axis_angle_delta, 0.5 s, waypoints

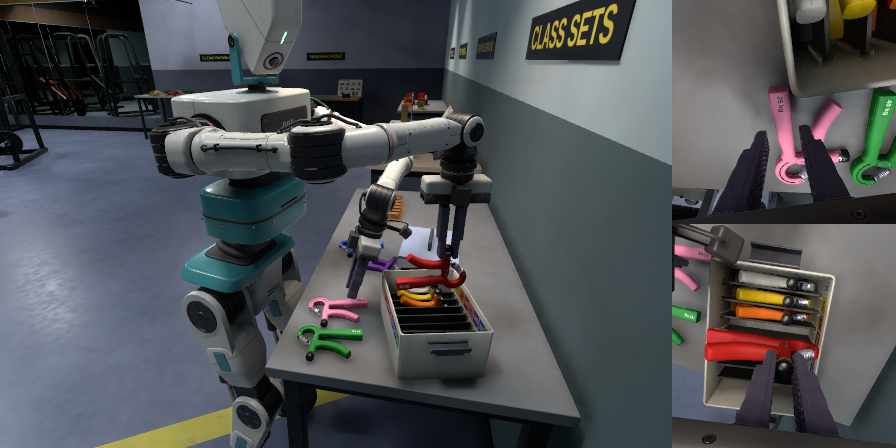R 541 -22 226, 0 0 -100, 90 43 0, 17. L 312 0 57, -23 -11 -97, 44 -90 0, 34. Base. Camera 616 -768 606, -38 83 -40, 91 41 -1

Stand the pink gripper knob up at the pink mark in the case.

right position: 0.0 0.0 -5.1; gripper: 0.0
left position: -0.8 -0.4 -3.6
base: 0.0 0.0 0.0
